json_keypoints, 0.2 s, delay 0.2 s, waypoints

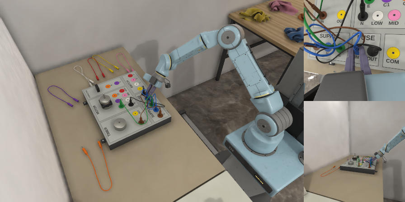R 422 -463 76, 70 20 -69, 25 -97 -3, 11. Base. Camera 795 253 918, -32 -59 -74, -87 49 -2
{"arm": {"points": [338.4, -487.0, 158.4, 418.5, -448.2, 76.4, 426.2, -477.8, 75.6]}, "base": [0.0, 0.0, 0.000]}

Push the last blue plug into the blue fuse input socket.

{"arm": {"points": [340.8, -487.5, 157.8, 418.3, -444.2, 74.7, 428.3, -482.7, 73.4]}, "base": [0.0, -0.5, 0.000]}
